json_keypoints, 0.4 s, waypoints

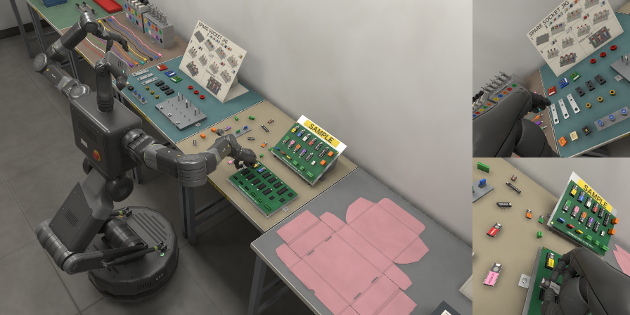R 400 -445 46, 0 1 -100, 95 -32 0, 4, tips 18 33 107, 18 59 108, 7 45 62, -10 43 56, -22 42 51. L 359 431 238, 0 0 -100, -100 0 0, 96, tips 15 12 123, 21 -106 124, 4 -106 125, -13 -107 122, -28 -104 102. Base. Camera -560 -1250 1346, 53 47 -70, 70 -71 5
{"right": {"points": [400.1, -445.3, 166.3, 388.3, -440.7, 46.4, 411.4, -448.4, 46.3], "thumb": [17.6, 32.7, 106.6], "index": [18.3, 59.2, 108.5], "middle": [6.7, 45.0, 62.3], "ring": [-10.4, 42.6, 55.8], "little": [-22.1, 42.1, 51.1]}, "left": {"points": [358.7, 431.3, 357.6, 301.0, 431.1, 237.5, 417.0, 431.4, 237.7], "thumb": [15.1, 12.0, 123.1], "index": [21.1, -105.7, 124.2], "middle": [4.0, -106.2, 125.3], "ring": [-12.5, -106.9, 121.5], "little": [-28.1, -104.4, 102.2]}, "base": [0.0, 0.0, 0.000]}

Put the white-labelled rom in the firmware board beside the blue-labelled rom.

{"right": {"points": [426.0, -489.0, 167.0, 421.0, -480.4, 47.0, 431.9, -497.2, 47.0], "thumb": [18.1, 41.5, 102.3], "index": [19.4, 50.3, 103.8], "middle": [6.7, 45.0, 62.2], "ring": [-9.8, 42.1, 56.0], "little": [-21.7, 42.2, 51.2]}, "left": {"points": [359.5, 431.3, 357.3, 301.7, 431.1, 237.2, 417.7, 431.3, 237.4]}}
